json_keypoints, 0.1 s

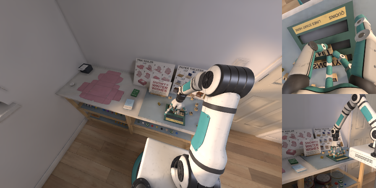R 508 35 46, -13 -5 -99, 94 32 -14, 25, tips 0 -19 147, 96 -31 141, 12 16 146, -12 19 147, -96 -31 142. Base. Camera 15 210 828, 59 19 -78, 30 -95 0
{"arm": {"points": [524.2, 40.6, 165.2, 487.2, 28.1, 49.5, 529.1, 42.2, 43.2], "thumb": [0.0, -19.5, 146.5], "index": [95.8, -31.3, 141.4], "middle": [11.6, 15.7, 146.1], "ring": [-11.8, 18.6, 147.1], "little": [-95.6, -31.2, 142.1]}, "base": [0.0, 0.0, 0.000]}

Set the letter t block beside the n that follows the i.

{"arm": {"points": [509.8, 39.3, 163.7, 492.0, 29.0, 44.5, 520.5, 38.5, 43.2], "thumb": [0.0, -16.2, 145.0], "index": [95.4, -31.3, 141.6], "middle": [9.4, 15.2, 145.5], "ring": [-8.6, 14.0, 145.0], "little": [-95.8, -31.2, 141.8]}}
